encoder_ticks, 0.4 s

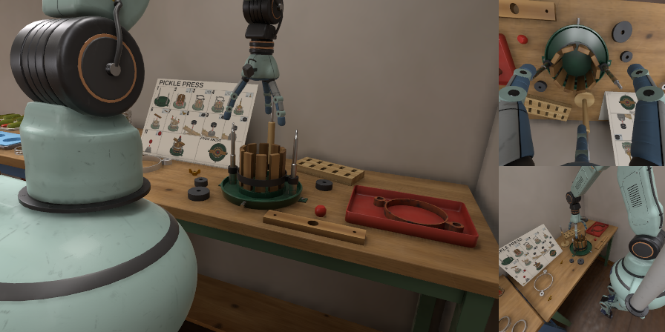R joints 7 20 108 2 47 -73, 461 -53 215, 1 1 -100, 43 90 2, 142, tips 0 -82 147, 71 41 147, -71 41 146. Torso joints 315. Base. Camera -321 -384 366, 86 39 -32, 42 -91 2
2129,2271,3274,2070,2588,1219,142,0,-82,147,71,41,147,-71,41,146,315,0,0,2048

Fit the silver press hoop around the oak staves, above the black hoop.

2003,2246,3259,2057,2632,1263,142,0,-82,147,71,41,147,-71,41,147,315,0,0,2048
